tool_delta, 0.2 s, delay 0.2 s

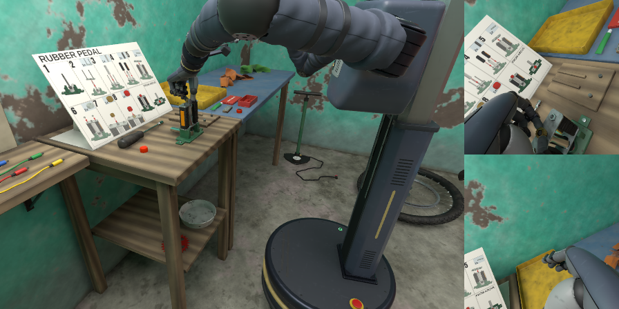R -6 101 1181, -74 57 -36, -48 -7 88, 96, tips 15 -12 123, 21 106 124, 4 106 125, -13 107 122, -28 104 102. L -136 273 841, 0 100 0, 62 -1 -78, 3, tips 18 -33 106, 18 -59 108, 6 -44 64, -10 -42 57, -21 -41 52. Base. Camera 1190, 1 48 88, 100 -3 0

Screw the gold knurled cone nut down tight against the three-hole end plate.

R500500500 L500498499501500555497t501495497i501506497m500499499r499499499l500500499 B500500500
